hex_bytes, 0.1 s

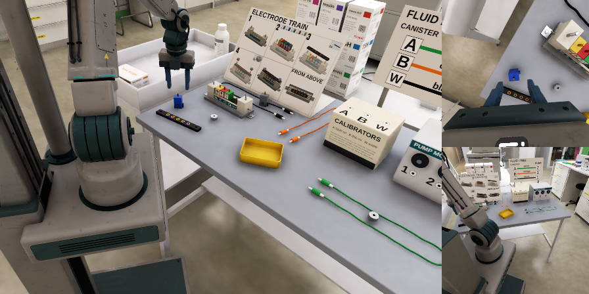R -128 545 1021, 0 100 0, 100 0 -9, 52. Base. Camera 637, 2 62 78, 100 -4 0

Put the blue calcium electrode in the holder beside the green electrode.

8037FC8197F97FF7F0875800800800
